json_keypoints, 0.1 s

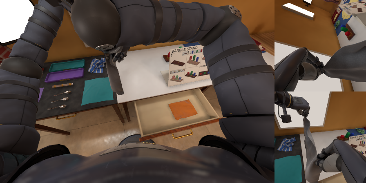R 434 92 1212, 23 40 -89, 89 -45 3, 0, tips 15 44 124, 22 52 126, 5 49 126, -13 47 121, -28 49 109. L 753 142 1212, 59 -7 -81, -30 91 -30, 0, tips 14 -47 123, 22 -52 126, 4 -45 125, -13 -47 122, -28 -49 109. Base. Head -3 58. Camera 119 -3 1443, 53 -3 -85, -5 -100 0
{"right": {"points": [406.4, 43.7, 1318.6, 424.9, 96.1, 1211.8, 442.7, 87.1, 1212.4], "thumb": [15.2, 43.6, 124.2], "index": [21.7, 51.9, 126.1], "middle": [4.9, 48.7, 125.9], "ring": [-12.6, 46.6, 121.5], "little": [-28.0, 49.2, 109.3]}, "left": {"points": [682.9, 151.4, 1308.8, 750.4, 151.6, 1209.0, 756.3, 133.4, 1215.0], "thumb": [14.1, -46.6, 123.3], "index": [21.6, -52.3, 126.1], "middle": [4.5, -45.5, 124.7], "ring": [-12.7, -47.3, 121.6], "little": [-28.1, -48.6, 109.4]}, "base": [0.0, 0.0, 0.000], "head": [-0.054, 1.012]}

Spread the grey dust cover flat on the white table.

{"right": {"points": [406.4, 43.7, 1318.7, 424.8, 96.1, 1211.9, 442.7, 87.1, 1212.4], "thumb": [21.0, 84.2, 98.7], "index": [18.5, 26.5, 113.0], "middle": [5.0, 34.7, 117.6], "ring": [-12.6, 46.5, 121.5], "little": [-27.5, 49.8, 109.3]}, "left": {"points": [683.0, 151.6, 1308.9, 750.4, 151.5, 1209.1, 756.3, 133.4, 1215.1], "thumb": [21.5, -84.4, 98.8], "index": [18.6, -26.5, 112.9], "middle": [5.2, -34.4, 117.7], "ring": [-12.7, -47.7, 121.6], "little": [-28.0, -48.5, 109.4]}, "base": [-0.1, 0.0, 0.000]}
